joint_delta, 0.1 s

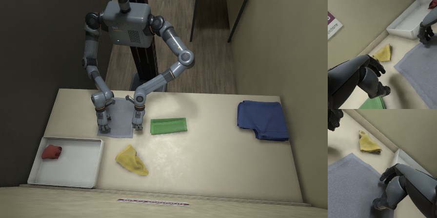R joints 39 21 -39 83 18 -69 40, 677 -66 51, 0 2 -100, 99 13 0, 55, tips 17 10 124, 27 81 125, 6 82 124, -16 83 121. L joints 67 61 -82 104 42 -55 75, 653 152 101, 3 0 -100, -100 3 -3, 39, tips 17 -19 124, 26 -74 125, 6 -75 124, -15 -75 121. Torso joints 642. Base. Camera 970 420 1196, -37 -10 -92, -16 99 -4

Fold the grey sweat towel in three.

R523520505461536536473491t500504500i500495500m500495500r500495500 L512436498432512495494498t500500500i500501500m500502500r500501500 T499
